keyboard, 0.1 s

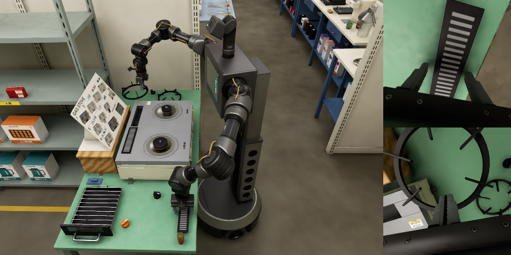R -383 1048 1654, -10 99 4, 14 -2 99, 3. L -84 1248 792, 0 100 0, 100 0 -4, 74. Base. Camera 2120, -2 65 76, 100 4 0

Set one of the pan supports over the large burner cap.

R> d7 r19 s13 q4 x3
